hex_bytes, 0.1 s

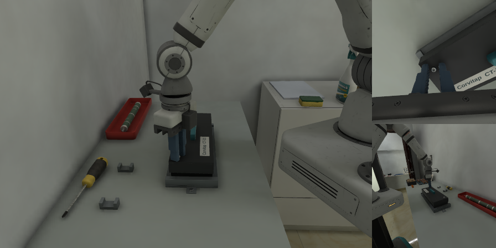R -28 341 560, 0 100 -1, 51 0 86, 17. Base. Camera 422, -1 43 90, 100 2 0

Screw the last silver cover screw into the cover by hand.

80A8008017FA7F165CFFF800800800
